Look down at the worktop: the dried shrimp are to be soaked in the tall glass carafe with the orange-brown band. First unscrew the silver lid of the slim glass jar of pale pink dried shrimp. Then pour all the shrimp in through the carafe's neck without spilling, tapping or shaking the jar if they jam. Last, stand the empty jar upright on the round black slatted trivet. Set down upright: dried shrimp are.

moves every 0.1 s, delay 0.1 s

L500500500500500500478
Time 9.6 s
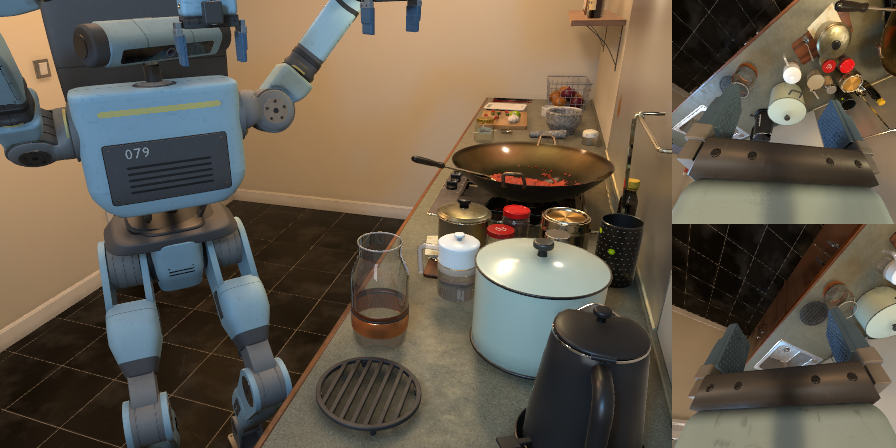C524 R443531502500600500591500541094e347502479 L528524548500600500591500541094e516498645

L506505499500501500500
L515513498500504500500
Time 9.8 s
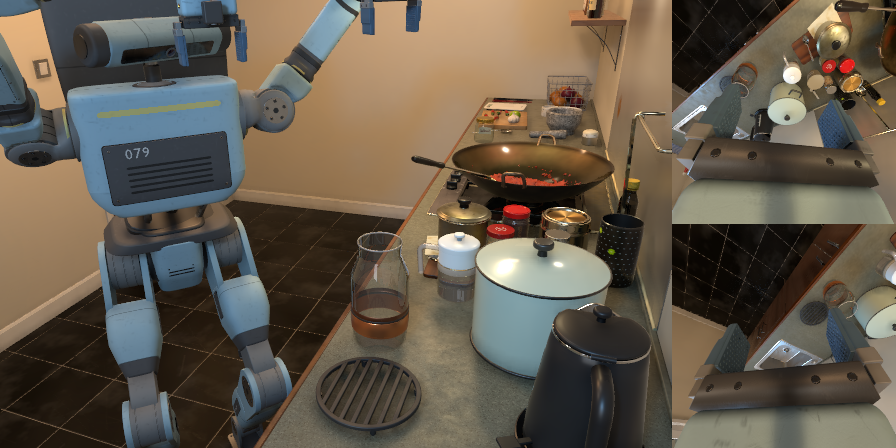C524 R443531502500600500591500541094e347502479 L529524548500600500592500540075e517499645

L525522496500506500500
L535530494500508500500
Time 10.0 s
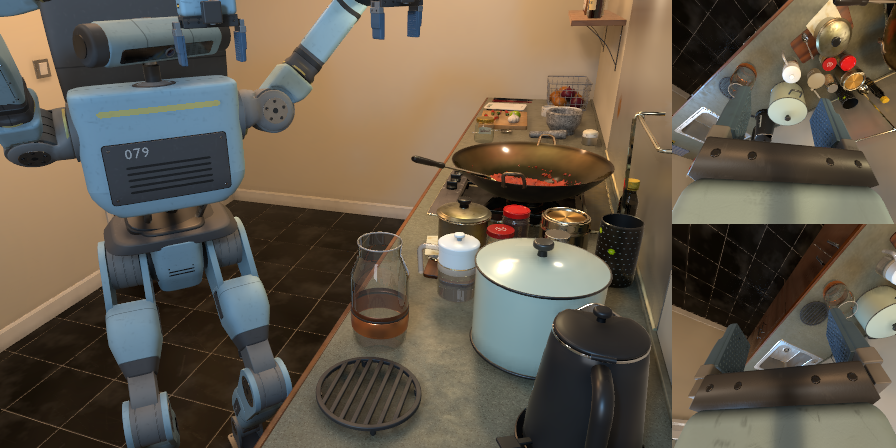C524 R443531502500600500591500541094e347502479 L534529547500600500593500536072e520502644

L540535493500510500500
L540536494500510500500
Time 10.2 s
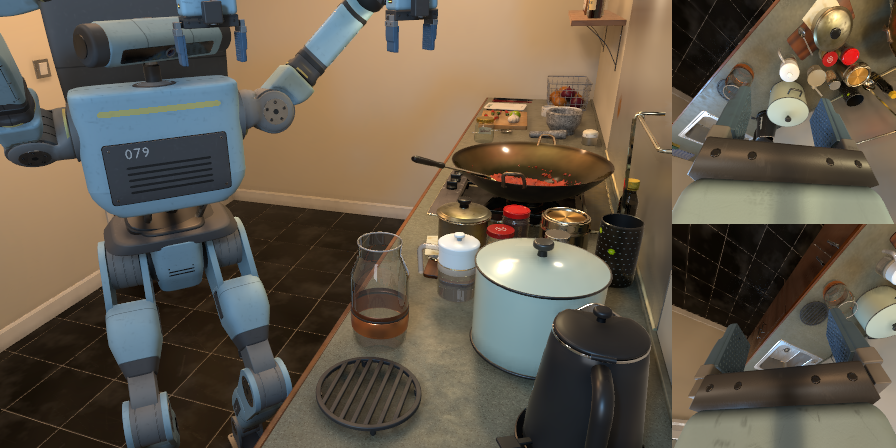C524 R443531502500600500591500541094e347502479 L543537545500600500596500529072e526506642

L539535494500510500500
L539534494500510500500
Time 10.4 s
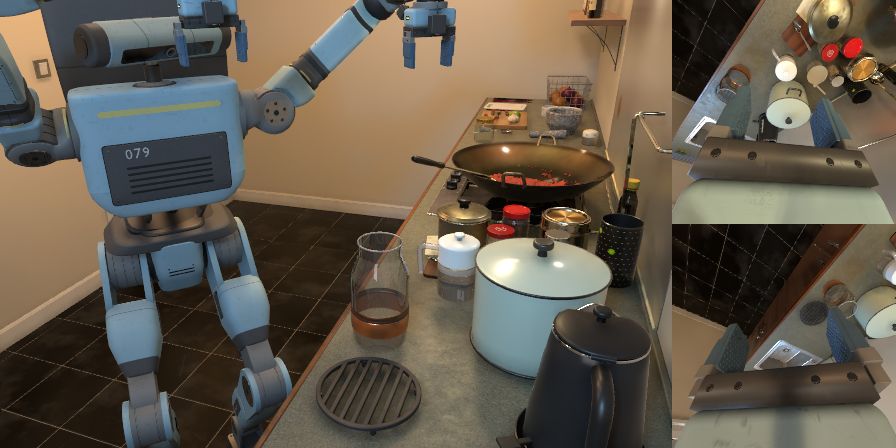C524 R443531502500600500591500541094e347502479 L551545543499600500598501521072e531511640

L540535493500510499500e517516490
L540535493500510499500e515515489
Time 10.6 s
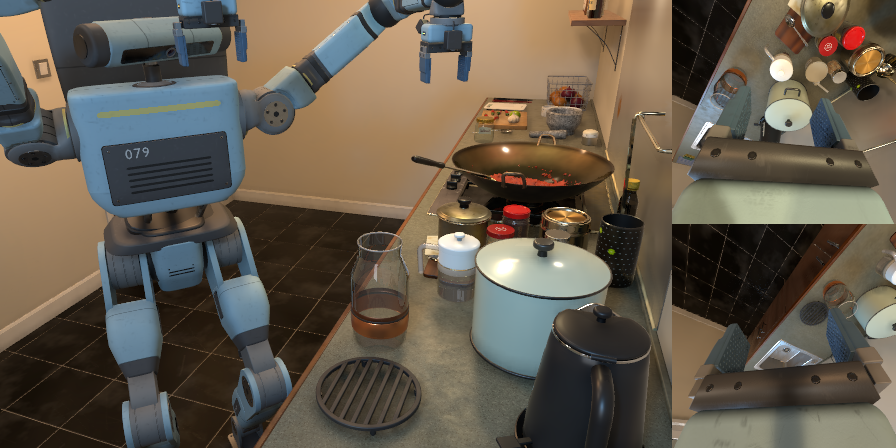C524 R443531502500600500591500541094e347502479 L560553541500600500599500513072e535515638

L540535493499510500500e515516488
L540535493499510500500e515516486
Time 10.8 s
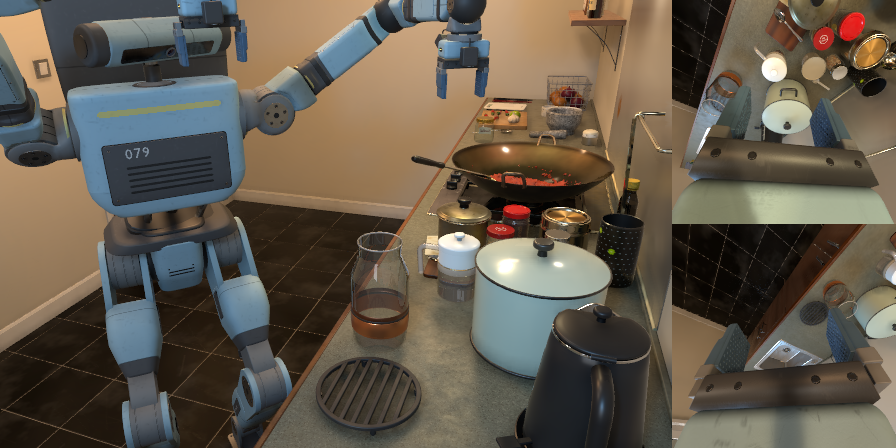C524 R443531502500600500591500541094e347502479 L571562539499600500600501504072e538519635

L540534494500510499500
L540534494500510499500
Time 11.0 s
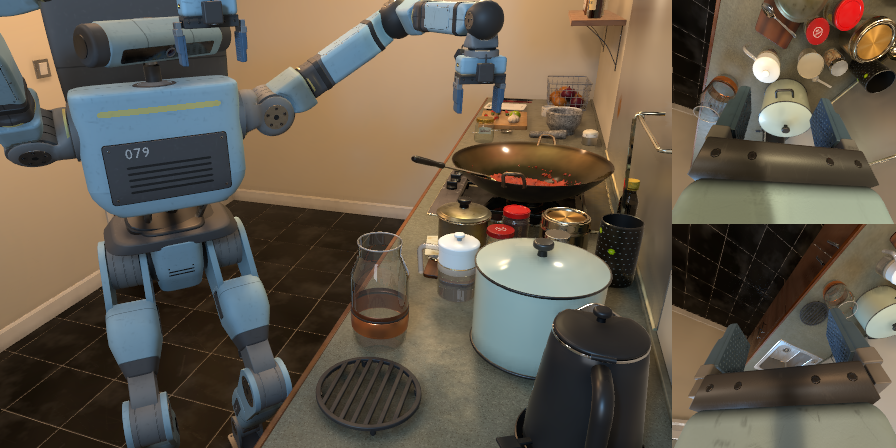C524 R443531502500600500591500541094e347502479 L578568538499600500600501498072e541522631

L539535493500510499500
L540535493500510499500
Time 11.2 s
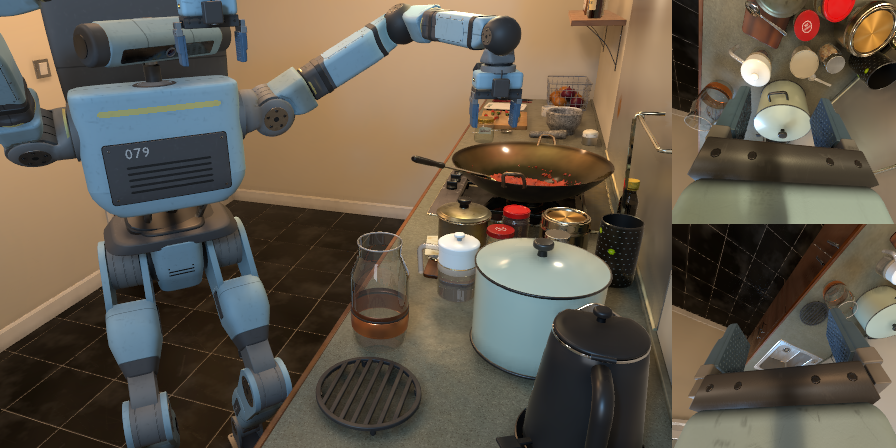C524 R443531502500600500591500541094e347502479 L587576536500600501599501490072e544525626

L540535493499510499500
L539535493499510500500
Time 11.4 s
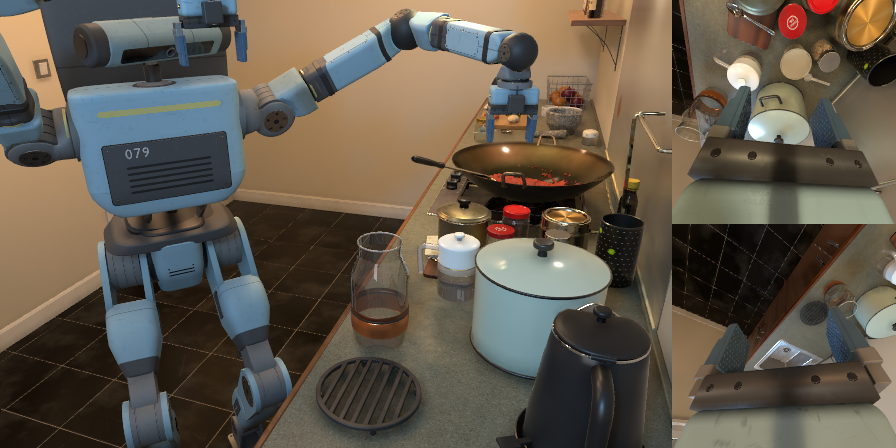C524 R443531502500600500591500541094e347502479 L596584535500600500598500482072e547529621

L538536493500510500500
L536538493500510499500
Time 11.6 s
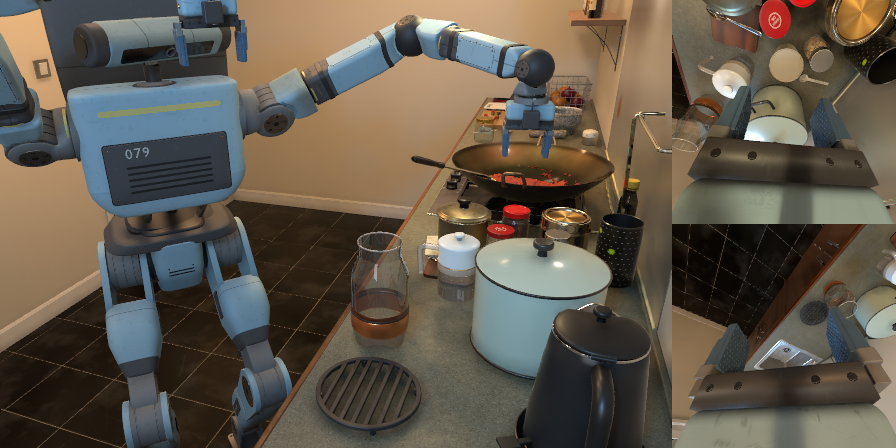C524 R443531502500600500591500541094e347502479 L604592533499600501597501474072e549532615

L533540493499509499500
L530542494499508499500
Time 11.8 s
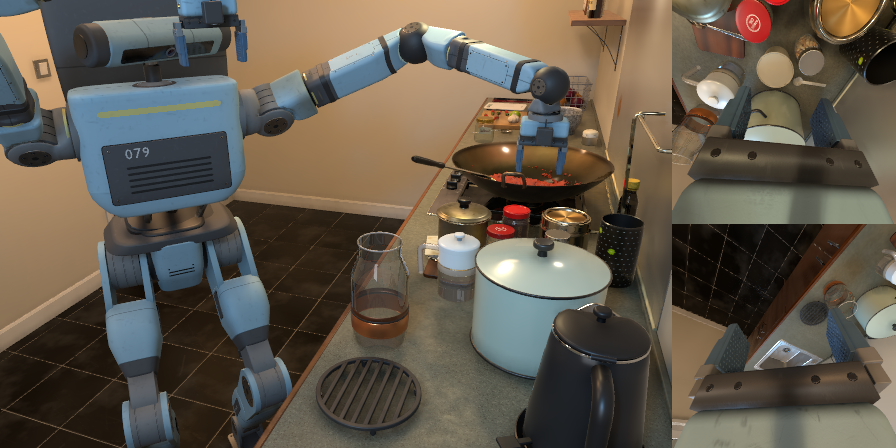C524 R443531502500600500591500541094e347502479 L613604531499600500594501466072e551537609

L524538496500507499500
L516530496500506499500
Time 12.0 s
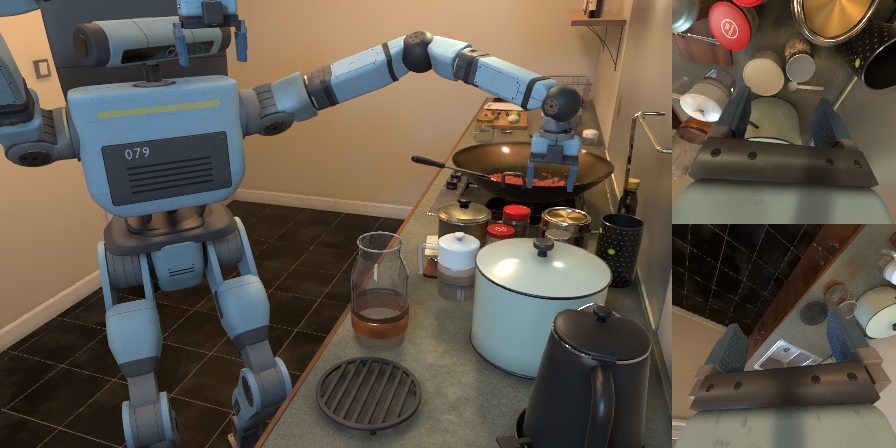C524 R443531502500600500591500541094e347502479 L617610531499600501593501462072e553542603

L508517497
L502505498
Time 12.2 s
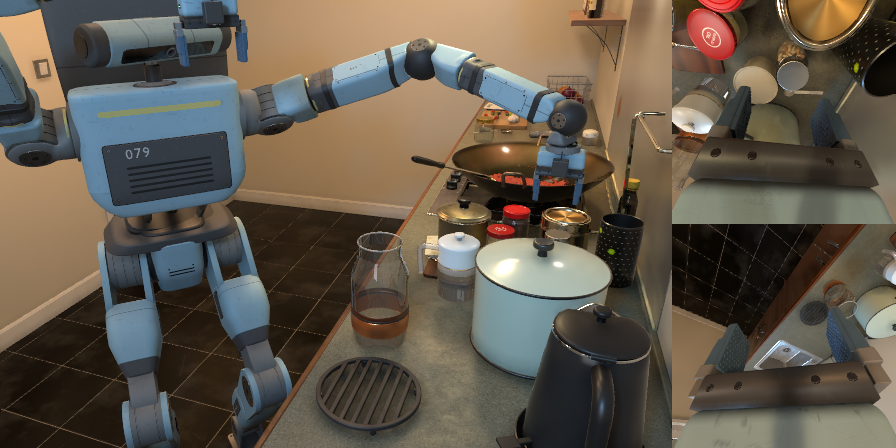C524 R443531502500600500591500541094e347502479 L620615530500600501592500460072e553544601

L500500499499500500500
hold
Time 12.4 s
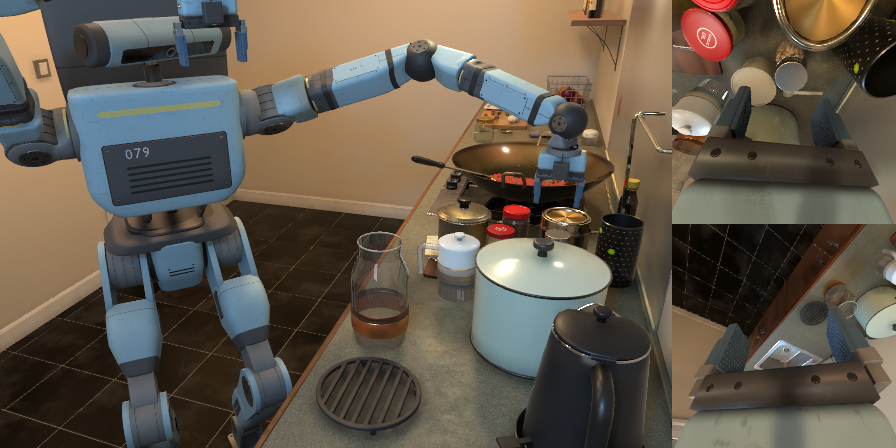C524 R443531502500600500591500541094e347502479 L620615530500600500592500460072e553544601

hold
L502507499
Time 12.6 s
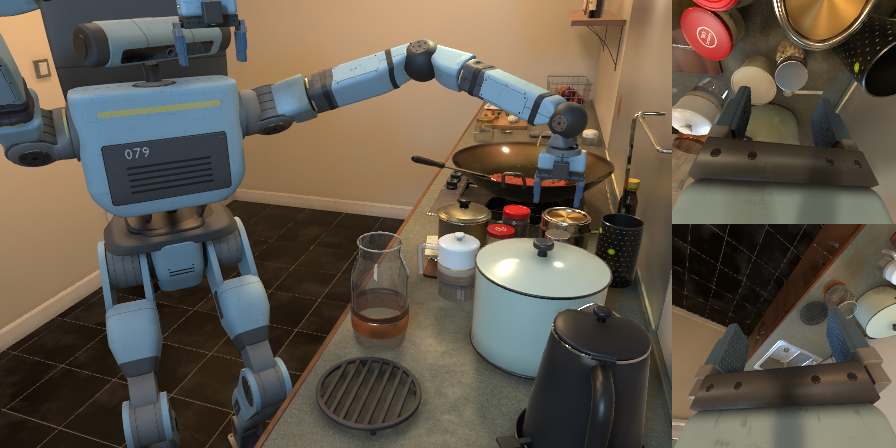C524 R443531502500600500591500541094e347502479 L620615530500600500592500460072e553544601

L504516497
L505525495
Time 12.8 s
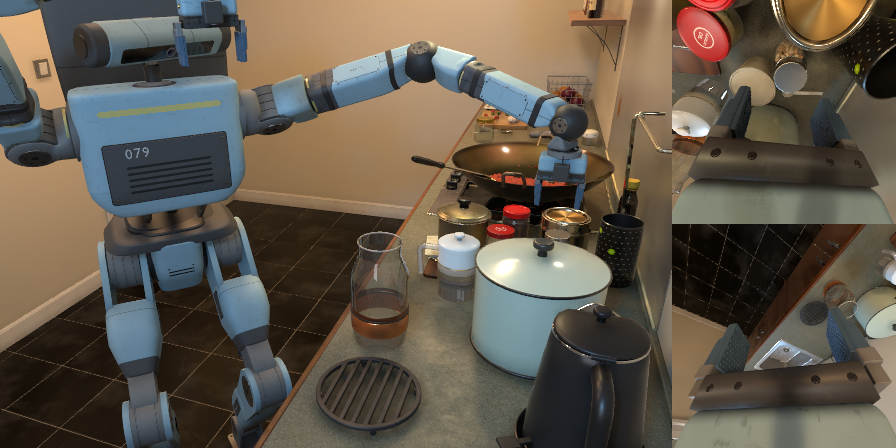C524 R443531502500600500591500541094e347502479 L620618529500600500592500460072e554546599

L506531495
L505531497
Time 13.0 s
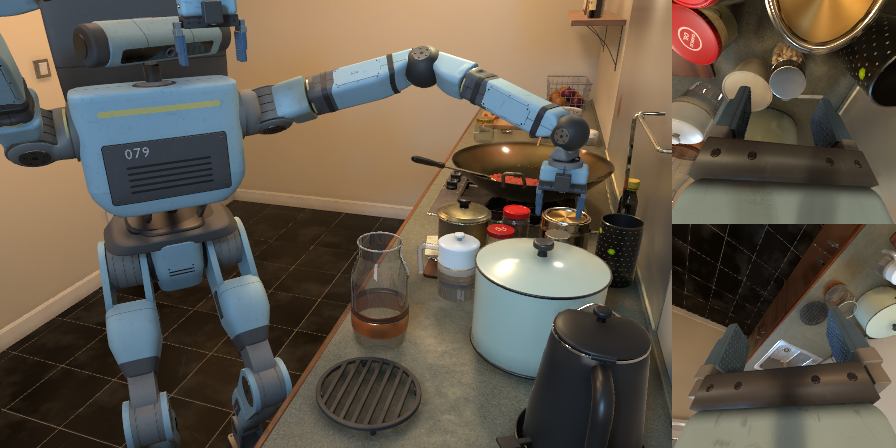C524 R443531502500600500591500541094e347502479 L622625528500600500592500460072e554550596

L502527499
L500523499
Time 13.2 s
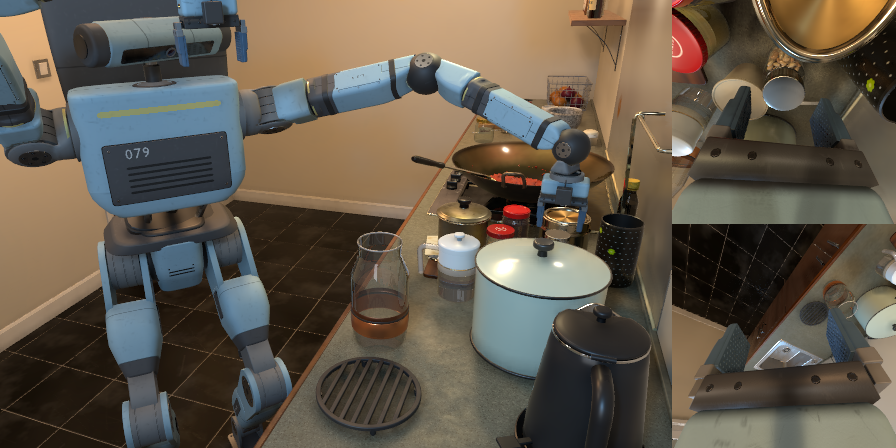C524 R443531502500600500591500541094e347502479 L622633528500600500592500460072e555553594

L500520500e500504489
L500514500e498498489
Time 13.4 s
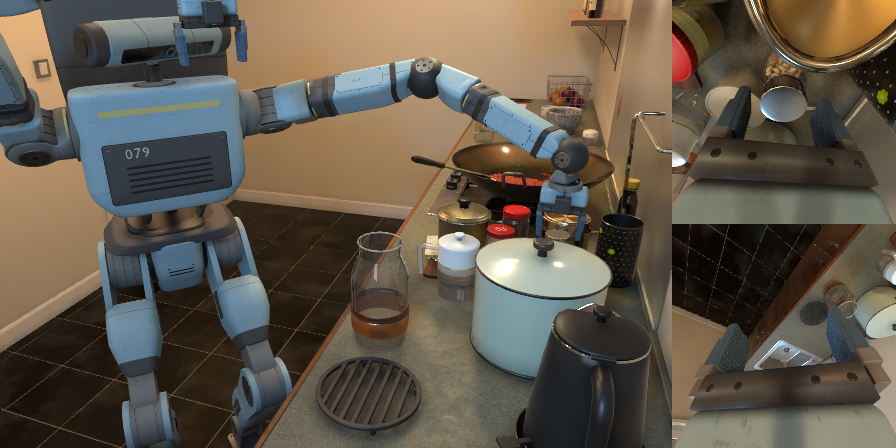C524 R443531502500600500591500541094e347502479 L622636528500600500592500460072e554554591

hold
hold
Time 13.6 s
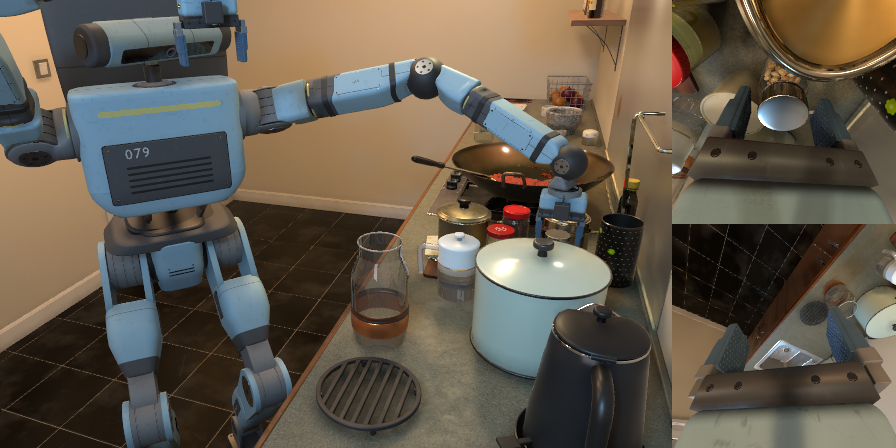C524 R443531501500600500591500541094e347502479 L622638527500600500592500460072e554553590

L500499501500500500460
L500500500500500500460
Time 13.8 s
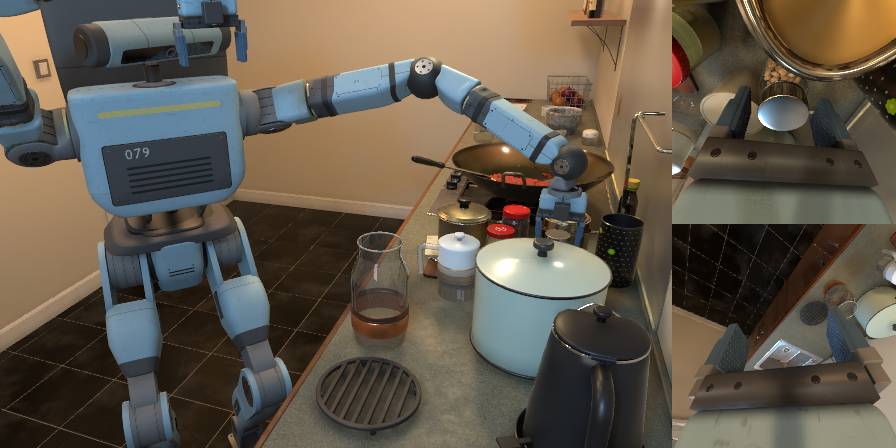C524 R443531502500600500591500541094e347502479 L622638528500600500592500460072e554553590

L500501500500500500460
L500501500500500500460
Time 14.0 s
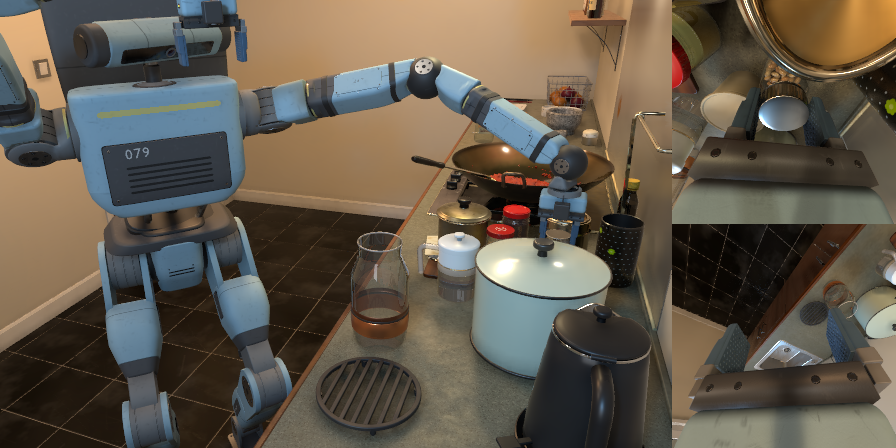C524 R443531502500600500591500541094e347502479 L622638528500600500592500460052e554553590

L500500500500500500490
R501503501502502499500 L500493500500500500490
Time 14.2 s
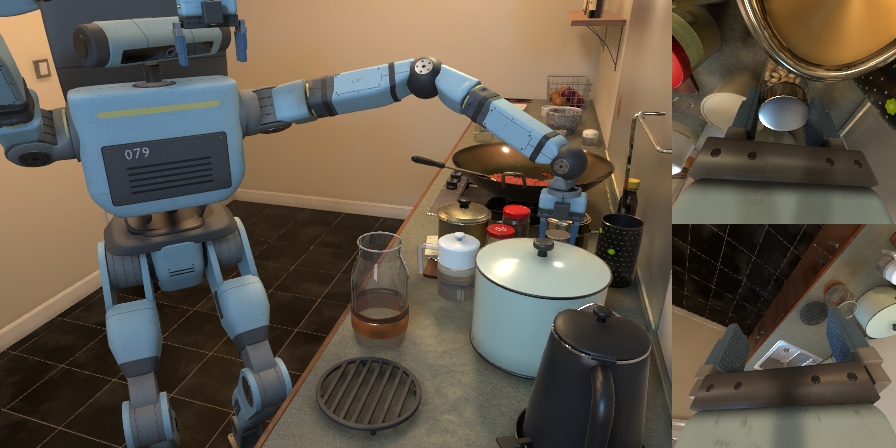C524 R443531502500600500591500541094e347502479 L622638528500600500592500460052e554553590

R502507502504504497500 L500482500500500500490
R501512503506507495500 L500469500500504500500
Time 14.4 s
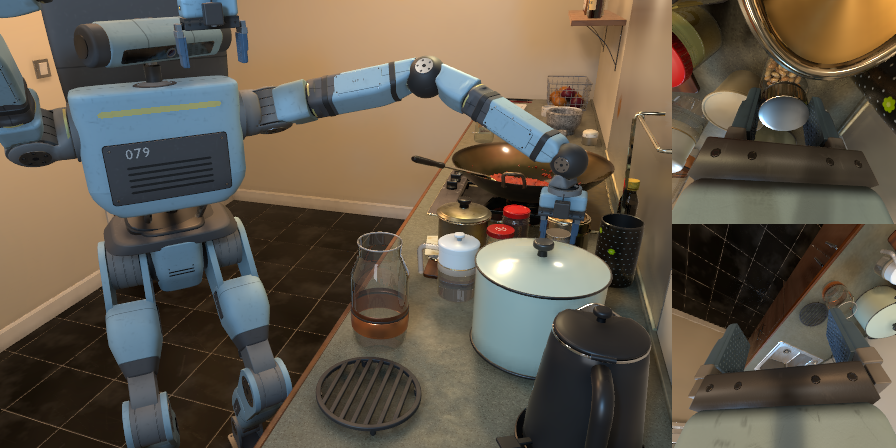C524 R444533502502600503592497538094e346503478 L622634528500600500592500460052e554552592

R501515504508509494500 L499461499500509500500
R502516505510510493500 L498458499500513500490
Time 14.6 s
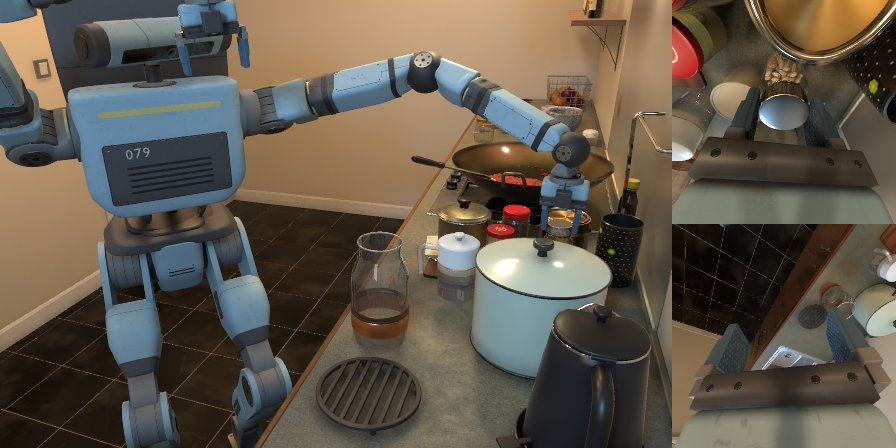C524 R444537503509599510595488529094e345505475 L622623527500600500587500451054e553548593

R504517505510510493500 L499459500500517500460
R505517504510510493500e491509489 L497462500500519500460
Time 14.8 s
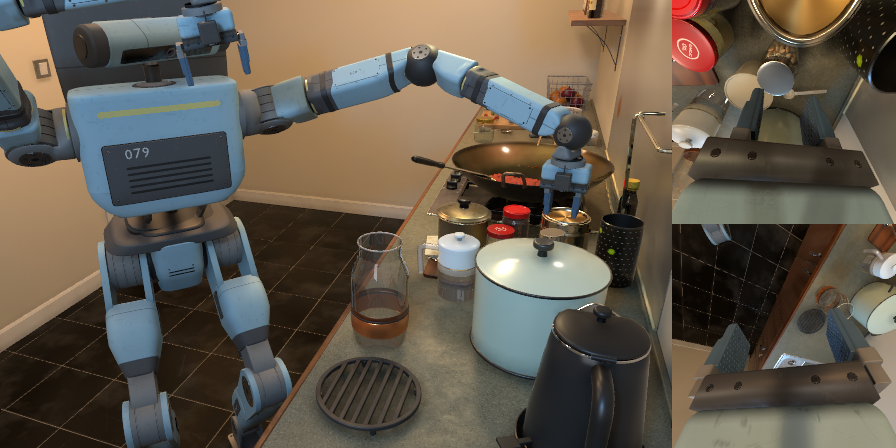C524 R445540504514598515596483522094e343508472 L622616527500600500582500443043e553545596

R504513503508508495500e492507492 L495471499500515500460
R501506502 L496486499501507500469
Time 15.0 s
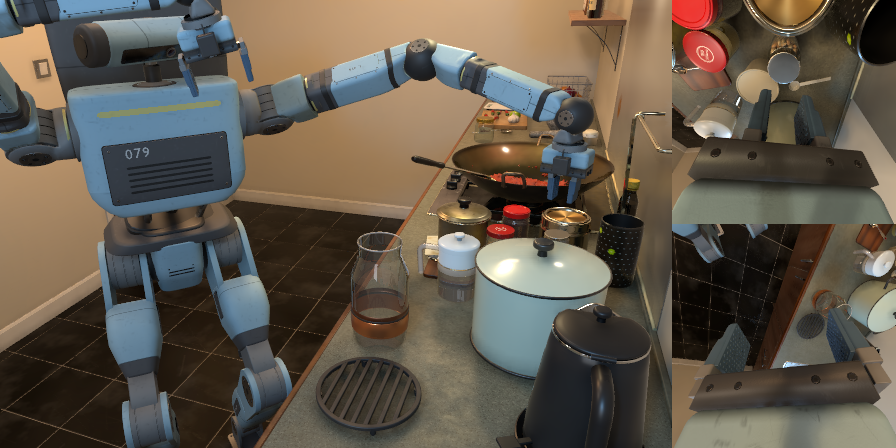C524 R446543505519596520596477515094e341509470 L621609527500600499574499433009e552542598

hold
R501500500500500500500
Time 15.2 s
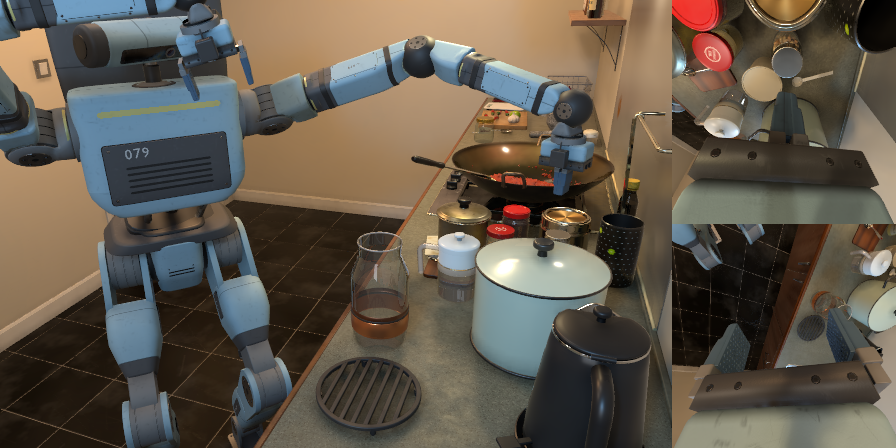C524 R446543505520596521596477514094e341510470 L620608527500600500573500432000e552542597

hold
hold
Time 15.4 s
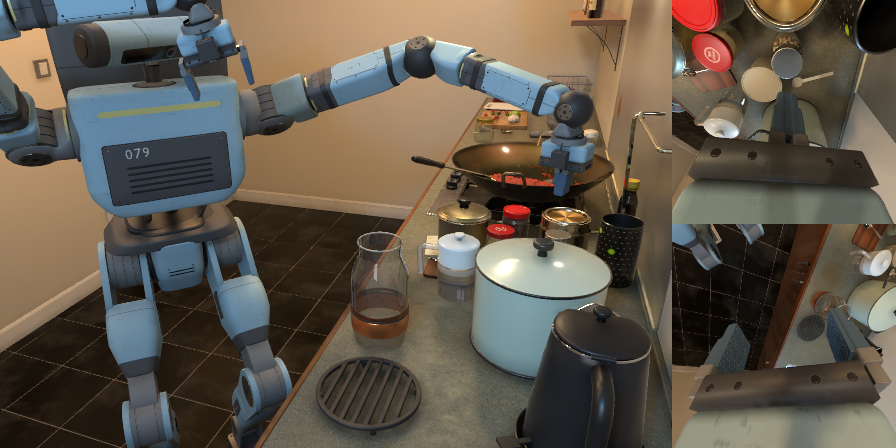C524 R446543505520596521596477514094e341510470 L621609527500600500573500432000e552542597

L499499500500500500540
L500500500500500500540
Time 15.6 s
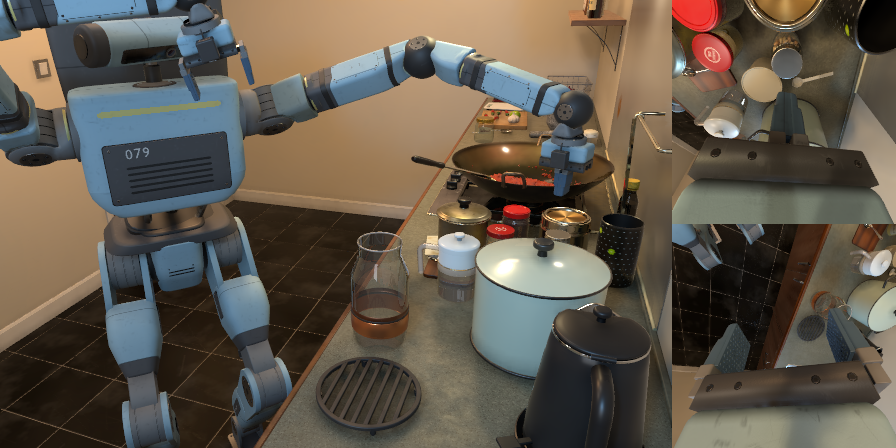C524 R446543505520596521596477514094e341510470 L620608527500600500573500432006e552542597

L501501500500500500540
L500501500500500500540
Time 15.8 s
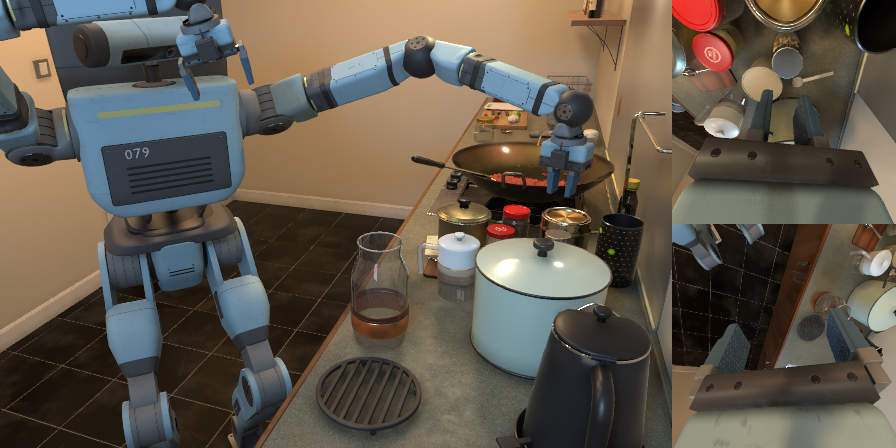C524 R446543505520596521596477514094e341510470 L620609527500600500573500432046e552542597

L500500500500500500526
hold
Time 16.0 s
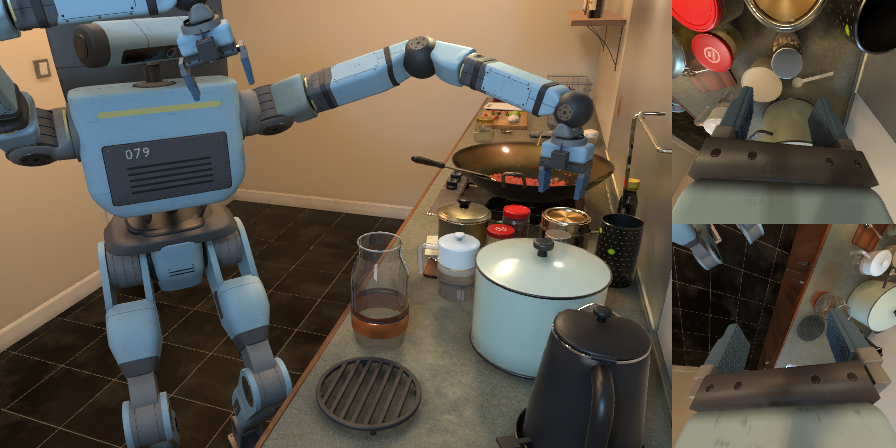C524 R446543505520596521596477514094e341510470 L621609527500600500573500432072e552542597

hold
L500505500500497500500
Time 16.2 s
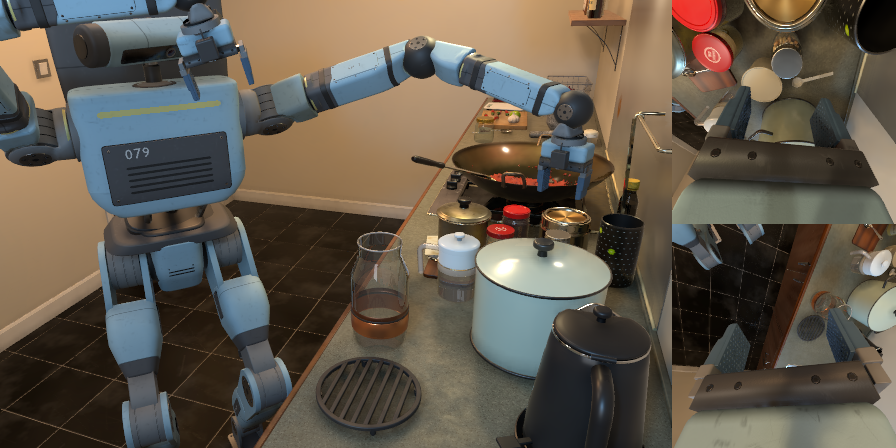C524 R446543505520596521596477514094e341510470 L620609527500600500573500432072e552542597

L501513500500493500500
L502522500500489500500
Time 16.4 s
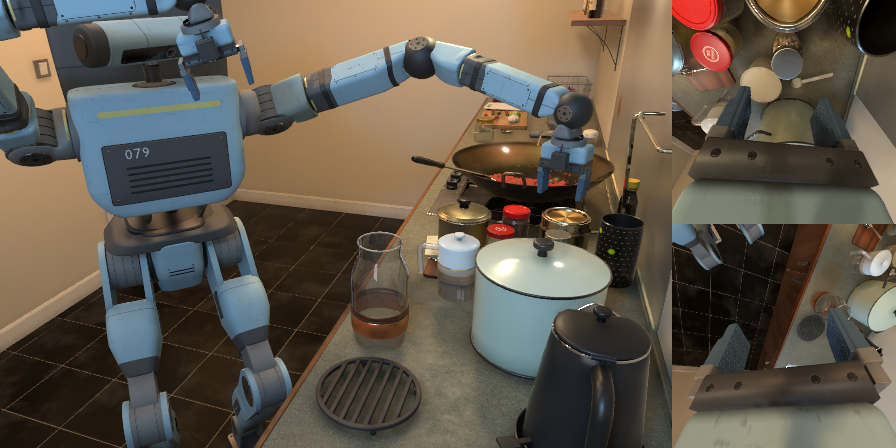C524 R446543505520596521596477514094e341510470 L621611527500600500577500436072e552543597

L504529500500485500500
L504533500500484500500
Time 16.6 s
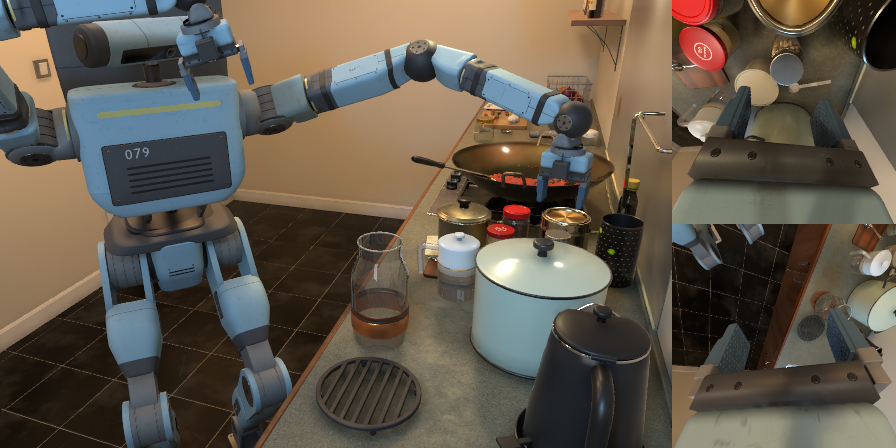C524 R446543505520596521596477514094e341510470 L622620527500600501585500448072e553545595

L503533500499485500500
L501530500499490500500
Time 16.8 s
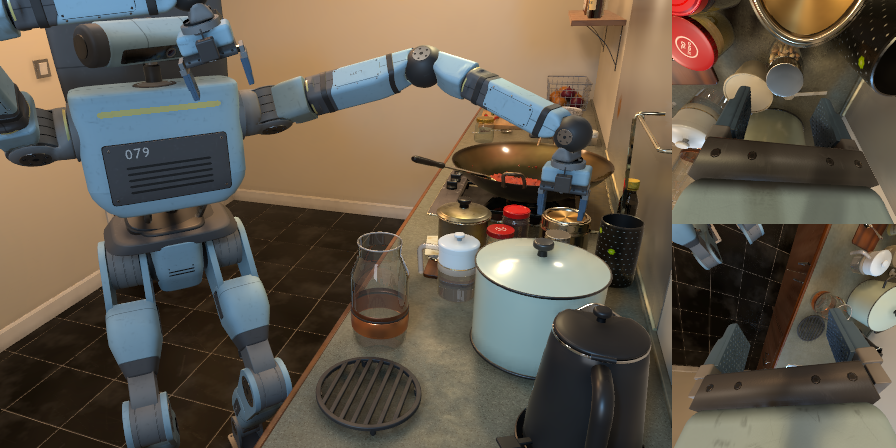C524 R446543505520596521596477514094e341510470 L622625527500600500589500455072e554549594

L501526501500495500500
L500523500
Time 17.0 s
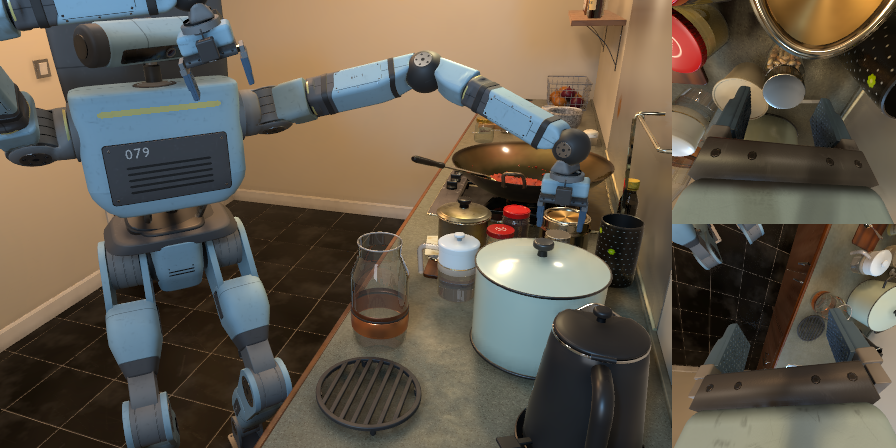C524 R446543505520596521596477514094e341510470 L622631527500600500591500459072e554551592

L500521500
L500514500e500504495
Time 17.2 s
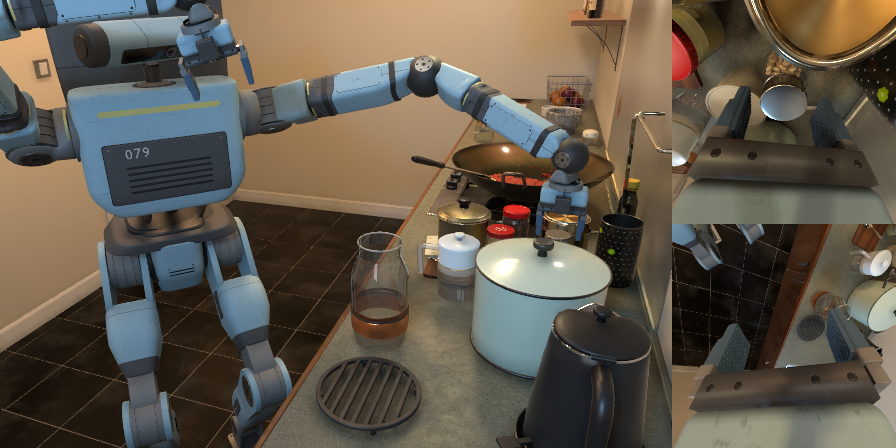C524 R446543505520596521596477514094e341510470 L622636527500600500591500459072e554554591

L500505500
hold
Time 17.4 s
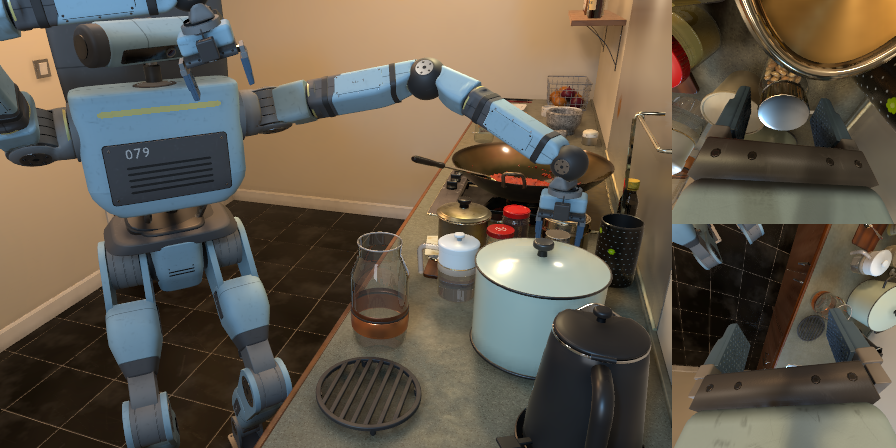C524 R446543505520596521596477514094e341510470 L622638527500600500591500459072e554554590

L500499500500500500460
L500500500500500500460
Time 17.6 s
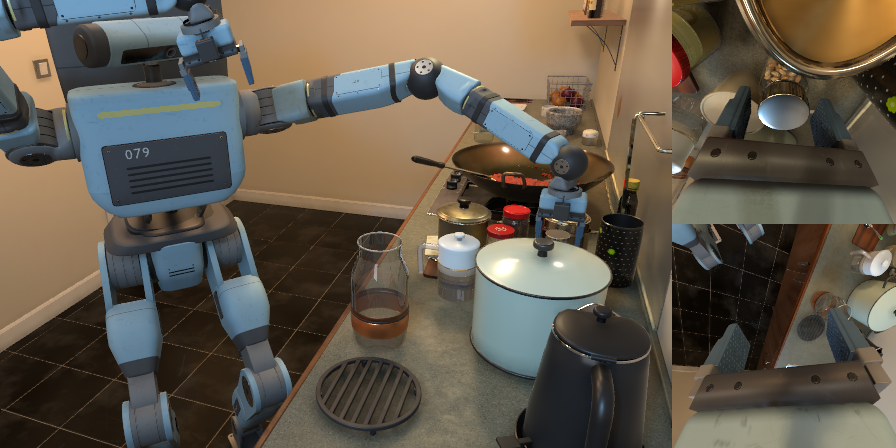C524 R446543505520596521596477514094e341510470 L622637527500600500591500459071e554554590

L500501500500500500460
L500500500500500500490
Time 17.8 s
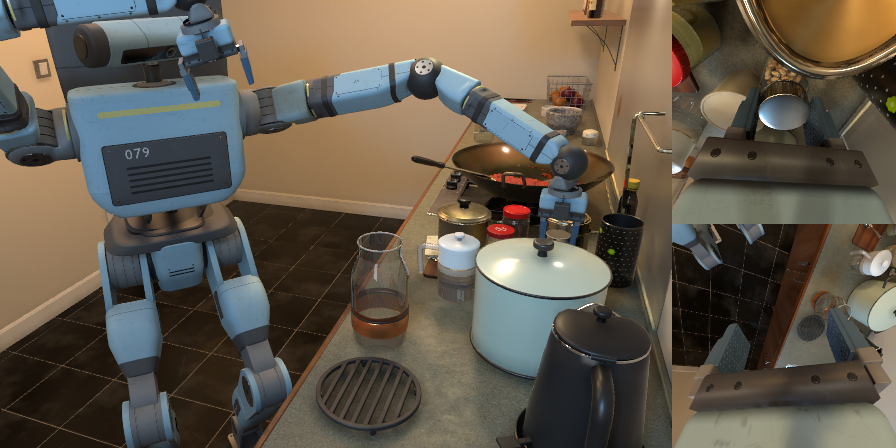C524 R446543505520596521596477514094e341510470 L622637527500600500591500459052e554554590

L500500500500500500490
R501503501502502499500 L500492500500500500490
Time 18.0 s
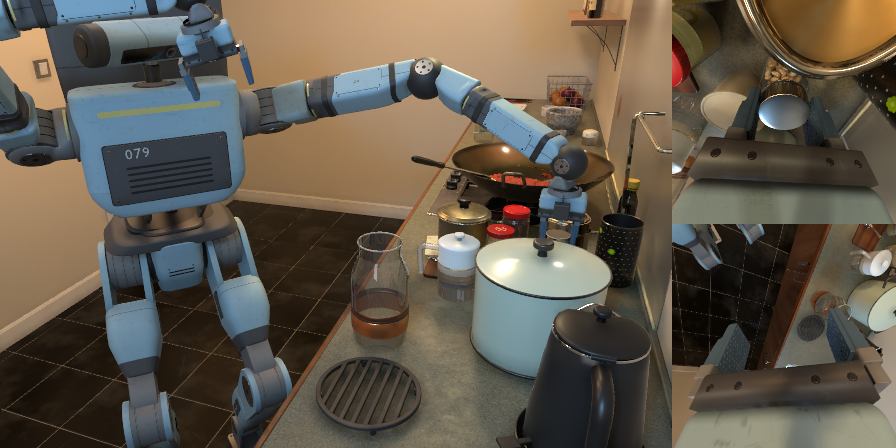C524 R446543505520596521596477514094e341510470 L622637527500600500591500459052e554554590

R502507502504505497500 L500480500
R501511503506507496500 L500468500500504500500
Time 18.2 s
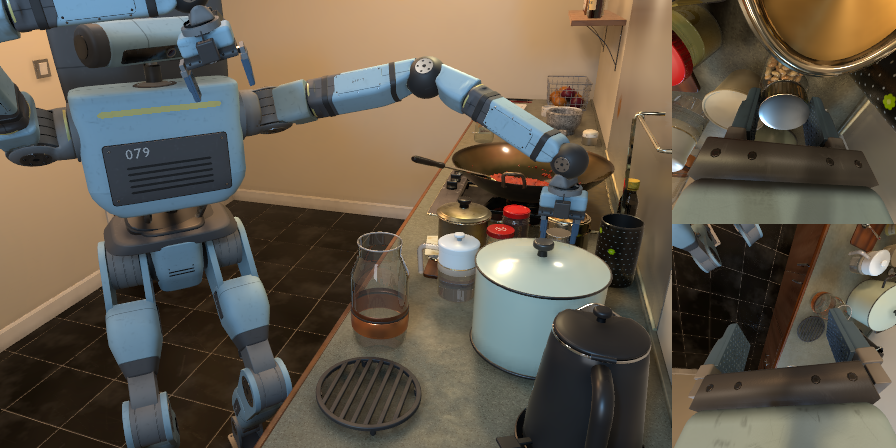C524 R447545505523595523596475510094e340511469 L622634527500600500591500459052e554552591

R501512503508508495500 L499461500500509500500
R502513503508508494500 L499458500500514499500
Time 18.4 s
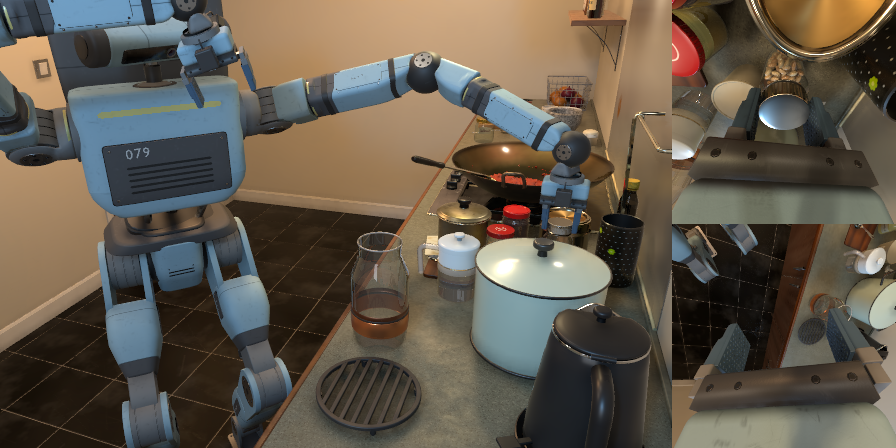C524 R447548506528592527596471502094e338513467 L622625527500600500588500453052e554549593

R503513503508508494500 L499458499500517500500
R504513504508508494500 L495460499500518500500
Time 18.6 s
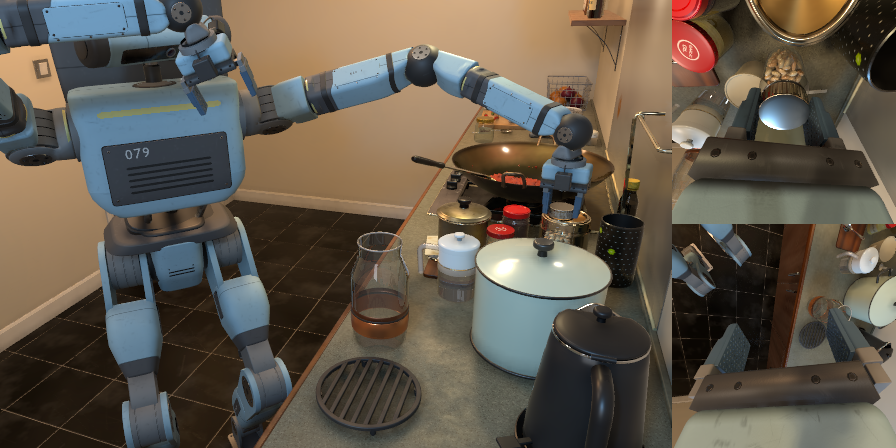C524 R448551507534589530594466494094e336515465 L622616527500600500581500442052e553545595

R503513503508509494500 L491463498500519500500e495482509
R502513503508509494500 L485466497500519500500
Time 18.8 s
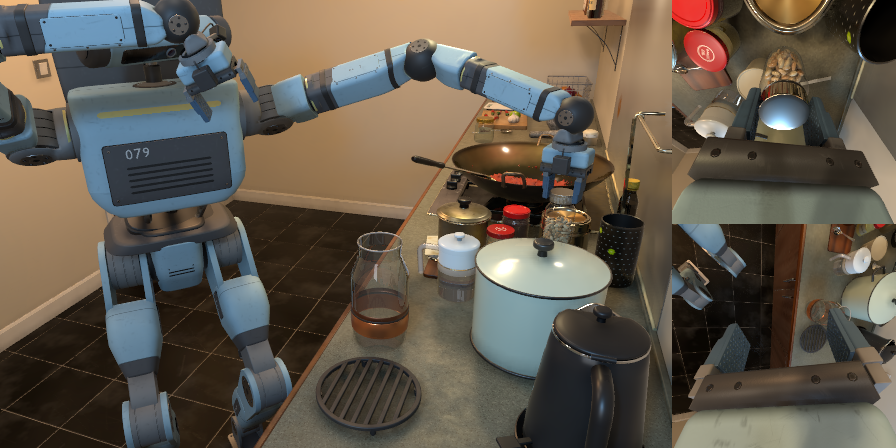C524 R449554508540585533592462486094e334518463 L620608527500600500572500430052e552541598

R502513503508508494500 L478469496500519500500
R503513503508508494500e492505496 L474473496500519500500
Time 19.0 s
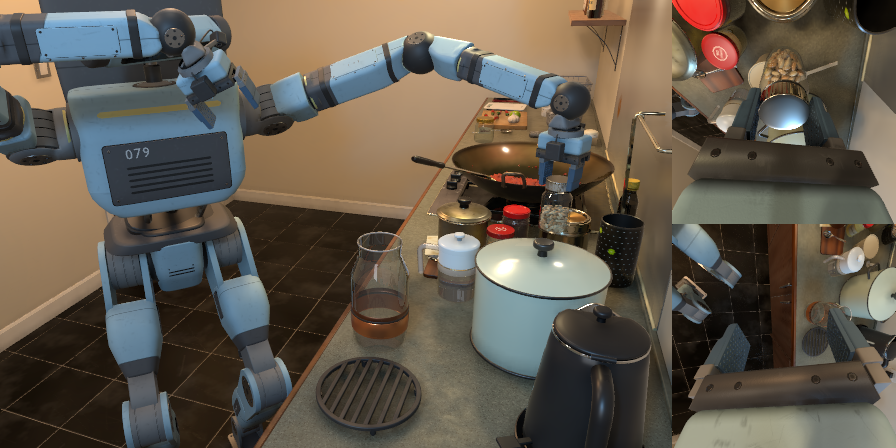C524 R449557508547581535588459478094e332520462 L615601526501600500561500421052e551538601

R504513504508509495500e493503497 L473478495500518500500
R503512503508509495500 L471483494500518501500
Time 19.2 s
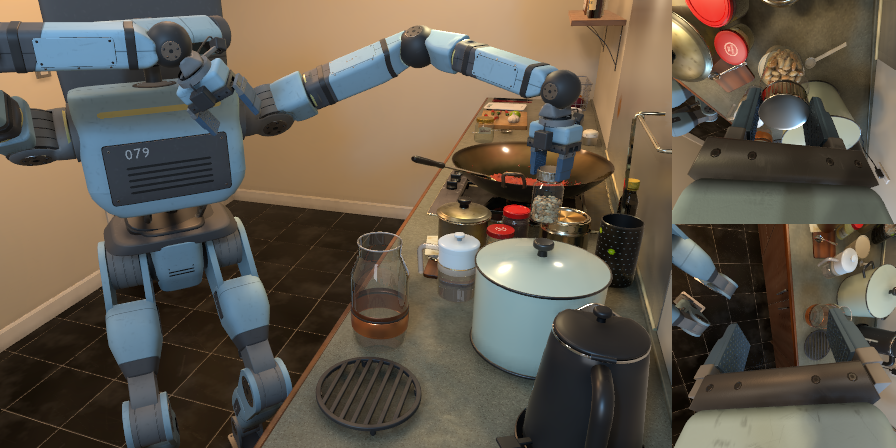C524 R450560509552577536585457469094e331520461 L609596525501600500549500413052e550535605

R503512502508509494500 L469488494500519501500
R503513502508508494500 L467492493500519500500
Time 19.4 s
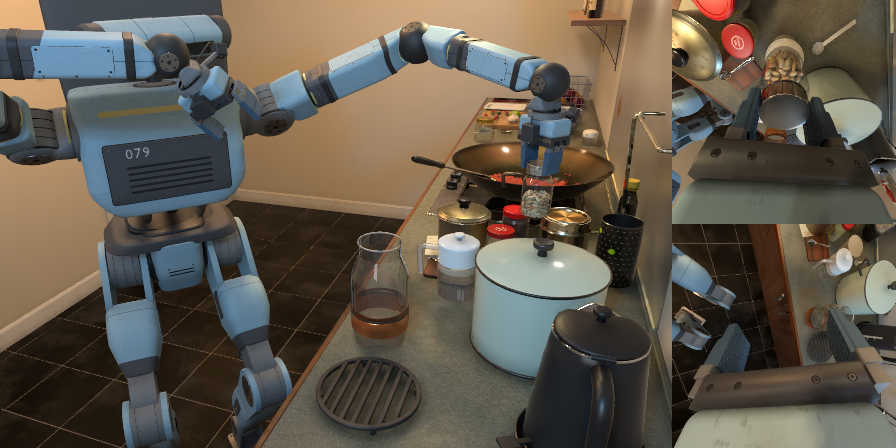C524 R451562509559572537580455460094e329522460 L602593524500600500535500406052e550533609

R502513503508508494500 L466495493500519500500
R503513503507509494500 L465497494500519500500
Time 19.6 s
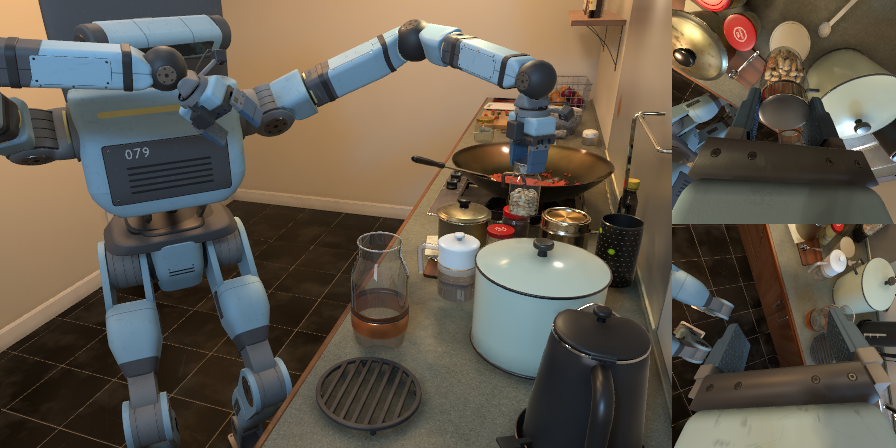C524 R452566510564567537575454453094e328523460 L594592523501600500521500402052e549533611

R503512503507509494500 L465498494500518501500
R503512503508508495500 L466498494500518501500
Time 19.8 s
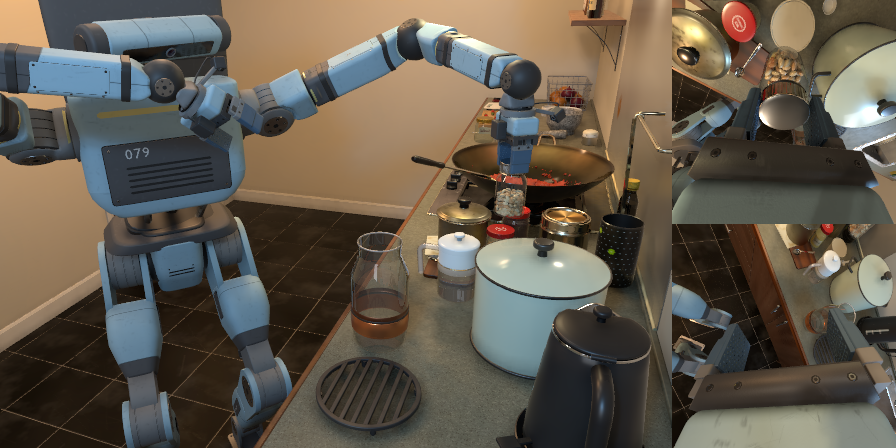C524 R453568511570562536569453445094e328521460 L586592522500600500507500400052e549532614

R503513501508508495500 L466497493500519500500
R503513501508509494500 L465497493500519500500
